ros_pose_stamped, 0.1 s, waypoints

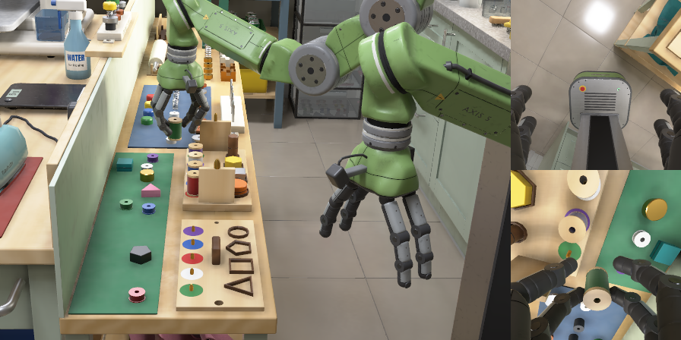R 281 -656 93, -1 -11 -99, 97 -23 1, 36, tips 18 -26 147, 18 26 147, -18 20 147, -18 -18 148. L 387 38 162, 0 0 -100, 0 -100 0, 126, tips 18 74 147, 18 -74 147, -18 -74 147, -18 74 147. Base. Camera 1023 626 636, -55 -74 -40, -81 58 4
right_pose: {position: {x: 0.2805, y: -0.6559, z: 0.0935}, orientation: {x: 0.782, y: 0.621, z: -0.040, w: 0.040}}
right_gripper: {position: 0.0357}
right_thumb: {thumb_x: 0.0184, thumb_y: -0.0260, thumb_z: 0.1465}
right_index: {index_x: 0.0184, index_y: 0.0257, index_z: 0.1470}
right_middle: {middle_x: -0.0184, middle_y: 0.0202, middle_z: 0.1475}
right_ring: {ring_x: -0.0184, ring_y: -0.0184, ring_z: 0.1477}
left_pose: {position: {x: 0.3868, y: 0.0379, z: 0.1622}, orientation: {x: -1.000, y: 0.000, z: 0.001, w: 0.001}}
left_gripper: {position: 0.1261}
left_thumb: {thumb_x: 0.0184, thumb_y: 0.0740, thumb_z: 0.1466}
left_index: {index_x: 0.0184, index_y: -0.0741, index_z: 0.1465}
left_middle: {middle_x: -0.0184, middle_y: -0.0741, middle_z: 0.1465}
left_ring: {ring_x: -0.0184, ring_y: 0.0741, ring_z: 0.1465}
base: {forward: 0.0000, left: 0.0000, turn_left: 0.000}

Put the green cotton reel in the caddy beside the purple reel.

right_pose: {position: {x: 0.2631, y: -0.6373, z: 0.0885}, orientation: {x: 0.845, y: 0.532, z: -0.041, w: 0.030}}
right_gripper: {position: 0.0358}
right_index: {index_x: 0.0184, index_y: 0.0258, index_z: 0.1469}
right_middle: {middle_x: -0.0184, middle_y: 0.0041, middle_z: 0.1417}
right_ring: {ring_x: -0.0184, ring_y: -0.0016, ring_z: 0.1418}
left_pose: {position: {x: 0.3878, y: 0.0373, z: 0.1625}, orientation: {x: -1.000, y: 0.000, z: 0.001, w: 0.000}}
base: {forward: 0.0008, left: 0.0000, turn_left: 0.000}
